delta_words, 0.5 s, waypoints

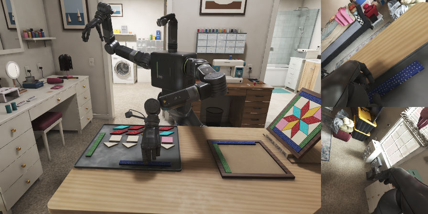R -436 40 1368, 0 100 0, -67 0 -74, 96, tips 15 -12 123, 21 106 124, 4 106 125, -13 107 122, -28 104 102. L -50 490 680, 0 100 -1, 4 1 100, 14, tips 17 -27 107, 17 -67 108, 6 -44 74, -10 -40 66, -22 -39 59. Base. Camera 514, 0 35 94, 100 -1 0

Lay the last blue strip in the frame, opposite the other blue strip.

R right 0 L left 8 down 20 tipaway 0t500500500i499500500m500500500r500500500l500500500 B500500500
